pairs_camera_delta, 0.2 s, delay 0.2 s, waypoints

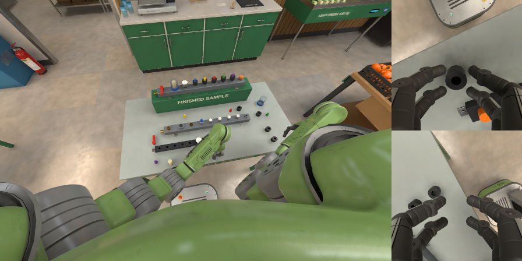R 517 53 727, 0 47 88, -29 84 -45, 29, tips 18 -23 147, 18 22 146, -18 22 147, -18 -22 147. L 113 130 820, 0 47 88, -97 -23 12, 31, tips 18 24 146, 18 -23 147, -18 -23 146, -18 23 147. Base. Head -10 62. Camera 1638, 0 -47 -88

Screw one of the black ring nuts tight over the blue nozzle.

R: position x=+1 y=+0 z=+0 rotation rx=+0.1 ry=-0.1 rz=-0.1 grip=+1 thumb thumb_x=+0 thumb_y=+0 thumb_z=+0 index index_x=+0 index_y=+0 index_z=+0 middle middle_x=+0 middle_y=+0 middle_z=+0 ring ring_x=+0 ring_y=+0 ring_z=+0 | L: position x=+1 y=+4 z=+7 rotation rx=-0.3 ry=+0.2 rz=-0.1 grip=-12 thumb thumb_x=+0 thumb_y=-5 thumb_z=+0 index index_x=+0 index_y=+7 index_z=+0 middle middle_x=+0 middle_y=+7 middle_z=+0 ring ring_x=+0 ring_y=-7 ring_z=+0 | base forward=-1 left=+0 turn_left=+0.0 | head pan=-0.1 tilt=-0.1
